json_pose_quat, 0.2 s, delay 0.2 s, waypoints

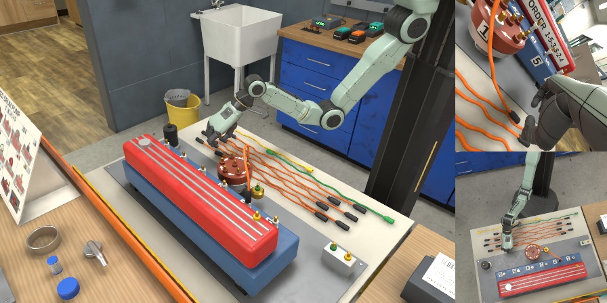R 747 -52 871, 15 -31 -94, 90 43 0, 10, tips 22 36 128, 23 77 130, 8 52 89, -13 48 79. Base. Camera 982 1008 1618, -20 -78 -59, -97 25 -1
{"arm": {"position": [0.747, -0.052, 0.871], "rotation": [0.148, 0.527, 0.832, -0.095], "gripper": 0.010, "thumb": [0.022, 0.036, 0.128], "index": [0.023, 0.077, 0.130], "middle": [0.008, 0.052, 0.089], "ring": [-0.013, 0.048, 0.079]}, "base": [0.000, 0.000, 0.000]}

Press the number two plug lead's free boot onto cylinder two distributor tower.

{"arm": {"position": [0.747, -0.054, 0.823], "rotation": [0.148, 0.526, 0.832, -0.095], "gripper": 0.011, "thumb": [0.022, 0.035, 0.129], "index": [0.023, 0.078, 0.130], "ring": [-0.013, 0.049, 0.079]}}
